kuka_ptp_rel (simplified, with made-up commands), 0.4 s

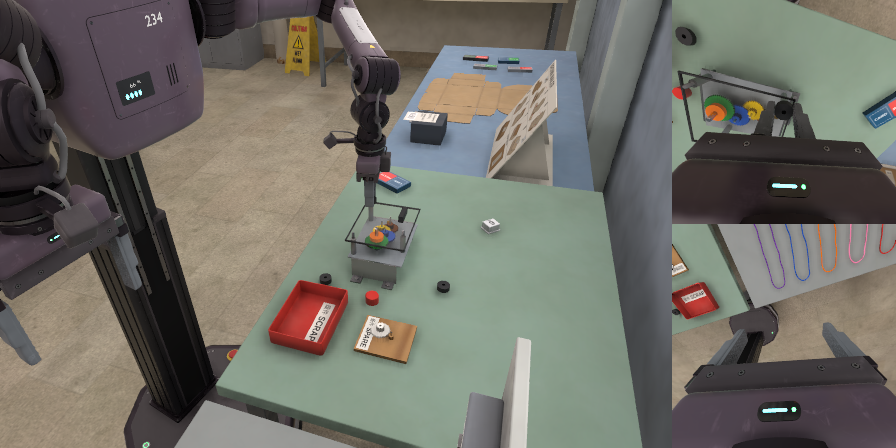R joints -17 128 18 114 -72 31 131, 417 -358 360, 0 0 -100, 0 -100 0, 110. L joints 79 71 -103 112 -69 -12 152, 382 320 112, 0 0 -100, -38 93 0, 25. Torso joints 864. Base. Camera 845 -512 711, -46 68 -58, 85 53 -5

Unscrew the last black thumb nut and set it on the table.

R: PTP_REL {A1 0.08, A2 -0.04, A3 -0.01, A4 0.08, A5 -0.03, A6 -0.02, A7 0.03}
L: PTP_REL {A1 -0.73, A2 0.12, A3 0.92, A4 0.00, A5 -0.25, A6 -0.04, A7 6.95}
L: GRIP(36.9)
